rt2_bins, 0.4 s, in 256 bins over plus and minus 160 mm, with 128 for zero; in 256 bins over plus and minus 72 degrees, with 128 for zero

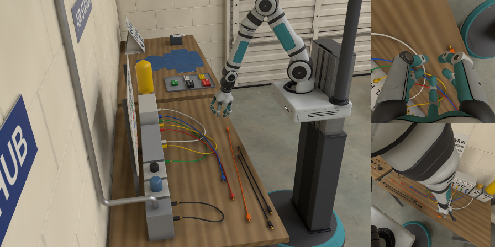R 420 -197 117, 17 -17 -97, -8 98 -18, 44, tips 0 -30 147, 29 -9 147, 17 24 147, -17 24 146, -28 -9 147. Base. Camera 805 1659 1118, -9 -87 -49, -99 13 -5

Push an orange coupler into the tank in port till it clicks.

0 102 142 103 131 141 111 183 128 128 128 128 128 128 128 128 128 128 128 128 128 128 128 128 128 128
